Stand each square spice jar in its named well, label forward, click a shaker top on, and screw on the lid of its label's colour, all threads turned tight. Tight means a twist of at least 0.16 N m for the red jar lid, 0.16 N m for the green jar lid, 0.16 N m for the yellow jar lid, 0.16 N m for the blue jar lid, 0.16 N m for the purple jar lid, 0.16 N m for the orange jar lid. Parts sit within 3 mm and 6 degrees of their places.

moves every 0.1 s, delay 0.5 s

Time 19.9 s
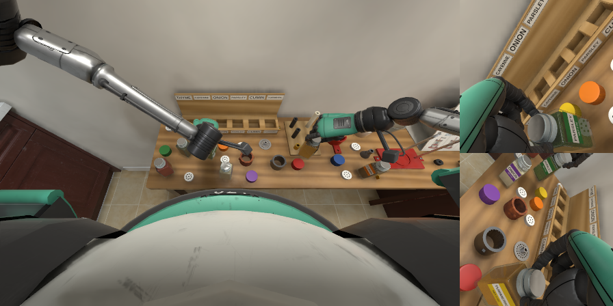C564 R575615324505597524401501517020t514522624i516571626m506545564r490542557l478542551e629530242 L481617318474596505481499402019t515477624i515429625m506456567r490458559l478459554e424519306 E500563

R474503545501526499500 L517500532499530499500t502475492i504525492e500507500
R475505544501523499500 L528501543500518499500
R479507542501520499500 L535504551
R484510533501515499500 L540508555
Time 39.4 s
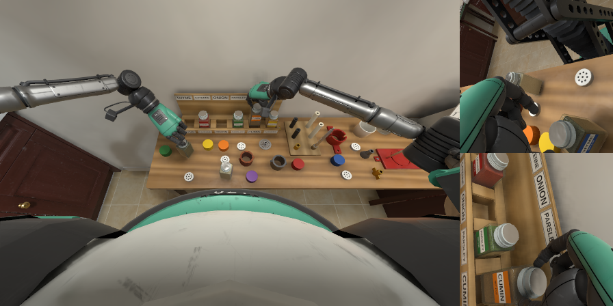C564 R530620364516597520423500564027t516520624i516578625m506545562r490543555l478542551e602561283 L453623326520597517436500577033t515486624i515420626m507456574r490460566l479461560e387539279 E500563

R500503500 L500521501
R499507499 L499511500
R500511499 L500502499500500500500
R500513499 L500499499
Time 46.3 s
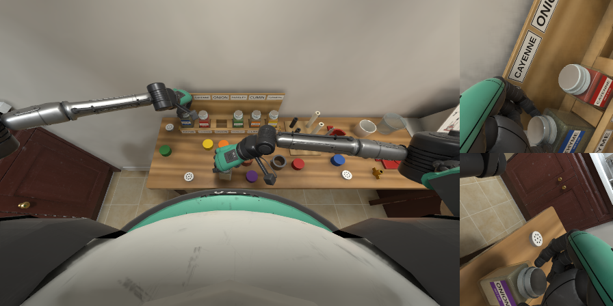C564 R497633303491597525405500468033t515514624i515580625m506544574r490540566l479539560e601566280 L453629361475596512459500409020t515478624i516430626m507455564r490457557l478458552e394549283 E500563

Rt499505500i500494500 Lt502486497i501514497
Rt499511500i500489500 L500500500t500501500i500501500
Rt500512500i500488500 Li500499500
Rt500498500i500488500 Lt500502500i501498500
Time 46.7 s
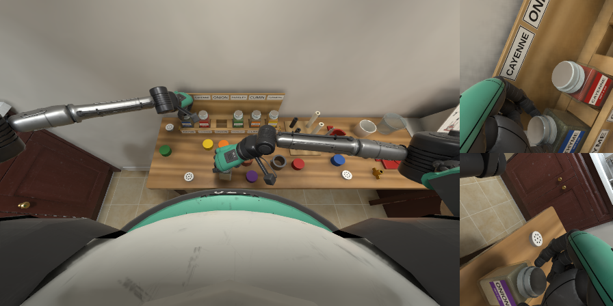C564 R497633303491597525405500468033t515514624i515580625m506544574r490540566l479539560e601566280 L453631361475596512459500409020t515478624i516430626m507455564r490457557l478458552e395551283 E500563

Rt501503499i501496499 Lt500502500i500498500
Rt502514497i502487497m500500498r500500498l500500498 Lt500502500i500497500
Rt502525494i503480493m500500497r500500497l501500497 Lt500507500i499493500m500501504r500501502l501502502
Rt503526494i503477493m500500497 Lm500500506r500500504l500501503
Rt503521495i503481494m500500497r500500497l501501497 Lt500504500m500500506r500501505l501502505
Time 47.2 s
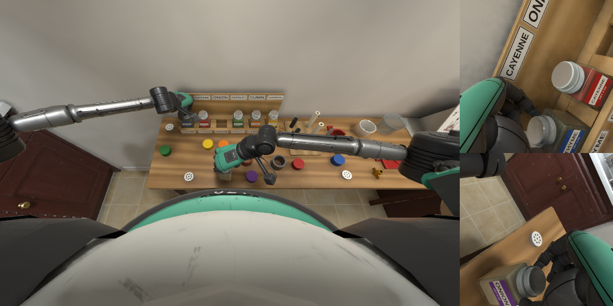C564 R497633303491597525405500468023t514520625i514573626m506543574r490540566l479539560e601566280 L453631361475596512459500409023t515480625i516428626m507455564r490457557l478458552e395551283 E500563

Rm500500497r500500497 Lm499500506r500501503l500501504
R500502500t503522494i503480494m500500497l500500498 Lm499501505r500500502l500500503
Rt504523494i503479493m500500497r500500497l500500498 Lr500502504l500500502
R500494502500501500500 L500494500t501500500
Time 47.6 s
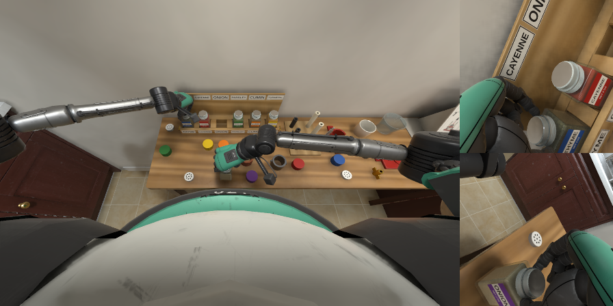C564 R497632304492597525405500468021t513521624i515569625m507544572r490540564l479539557e601566280 L453631361475596512459500409030t514484625i515423626m507456566r490458558l478459553e395551283 E500563

R500479505500504500500t504524494i503478493m500500497r500501497l500501498 L500484499r500501503l501500501
R498466517500512500500e502489506 L494477492l501500501
R495461534499523500500t503526493i503476492m500500497l500501498 L486478479500501500500
R492467551500534500500m500501498r499501499 L475486472500502500500
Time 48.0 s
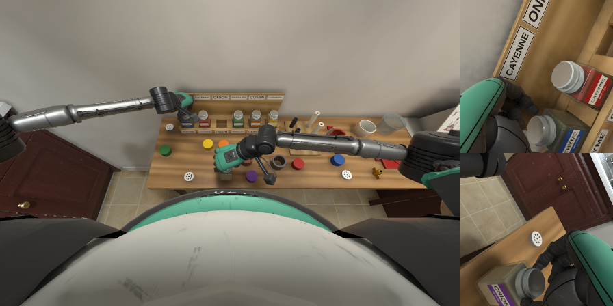C564 R497632304492597525405500468020t513521624i515569625m507544567r490540560l479540554e601566280 L453631361475596512459500409033t514486625i515420626m506456574r490459563l478460557e395551283 E500563

R491477561500542500500 L467495473499503500500l500501501
R490486566500547500500 L463506485499503499500
R490493570501549500500r500501499l500501499 L462516503499503499500e490493486
R491499571501548499500 L465528518499503500500e501500502
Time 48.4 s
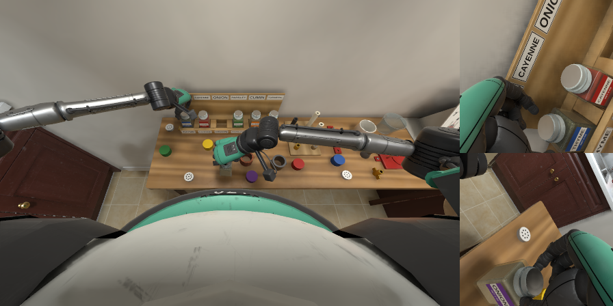C564 R496622310496597525401500484019t515522624i515569625m507544564r490541557l479541552e601563282 L450624358475596512458501409033t515486625i515420626m506457574r490460566l479460559e390547279 E500563

R492505571501545499500 L472537527499504500500
R493509563501537499500 L481540523
R494513549501526499500 L489537515500502499500
R496512530502515499500 L496526506
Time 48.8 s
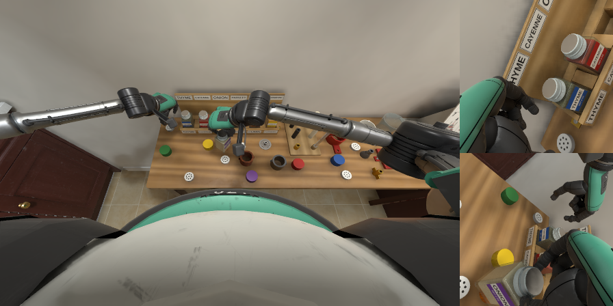C563 R493615336511597522410500545019t515523624i515569625m507545563r490542557l478541551e590568288 L437625352476596513455501411033t515486625i515420626m506457574r490460566l479461560e382543270 E500563

R499507512
L501502499
R501499499501500500500 L501499499
hold
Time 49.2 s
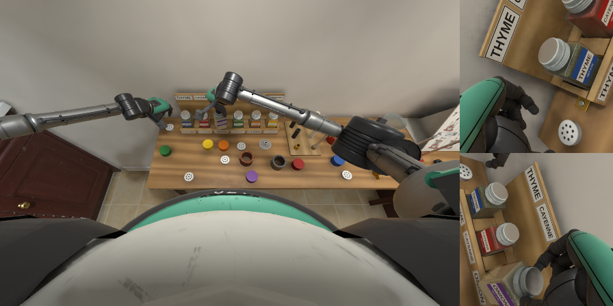C564 R491618360521597513445501583019t515523624i515569625m507545563r490542556l478542551e570572293 L428641360477597512451500413033t515486625i515420626m506457574r490460566l479461560e387548274 E500563

hold
Rt502525492r500501500
L500501500
R500500499500503500500 L500512500
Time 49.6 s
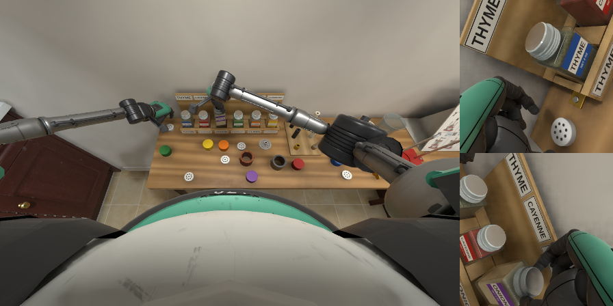C564 R491620364523597513450500586019t515523624i515569625m507545563r490542556l478542551e567572294 L428644361478597513451500413033t515486625i515420626m506457574r490460566l479461560e388550275 E500563

R501500500499506500500 L500524500
R501501500499508501500 L499529500
R501501501499509501500e494499502 L499525501
R501501500499509500500 L500516500
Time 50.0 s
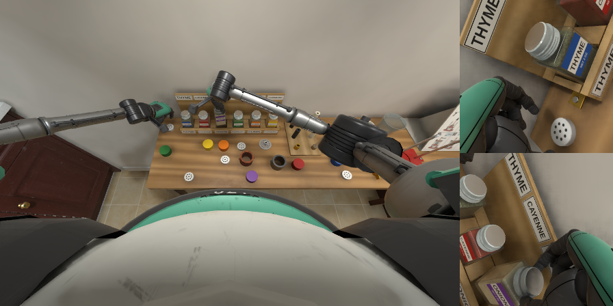C564 R491620364523597513450500586019t515523624i515569625m507545563r490543556l478542551e567572294 L428644361478597513451500413033t515486625i515420626m506457574r490460566l479461560e388550275 E500563

R501499500500507500500
R501500500500504500500 Li500499500
R500501501500502500500t501525493i504475492 Lt501499500
R500504501 Li501499499
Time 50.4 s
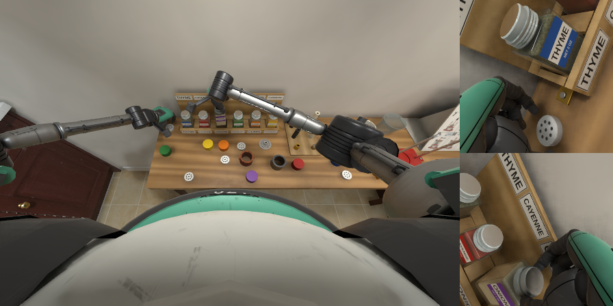C564 R491621364523597510457500590019t515523624i515569625m507545563r490543556l478542550e565572294 L427653361478597513451500413033t515486625i515420626m506457574r490460566l479461560e390554276 E500563

R499509501
R499513501
R499515501 Lt502498500
R500517500 L498504499500501500500
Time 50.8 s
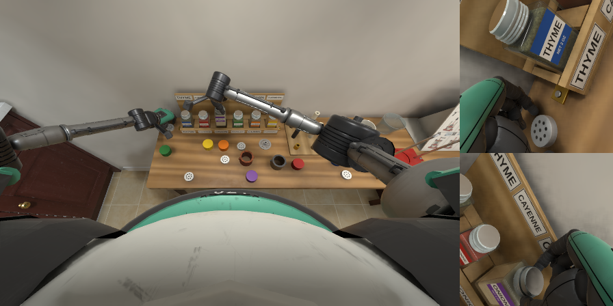C563 R492621364523597508465501594019t514523624i515569625m507545563r490543556l478542550e563572295 L428655362478597513451501413033t514487624i514421626m506457574r490460566l479461560e392556277 E500563

R500516501 Lt503498500i501500501
R500511501
hold
hold
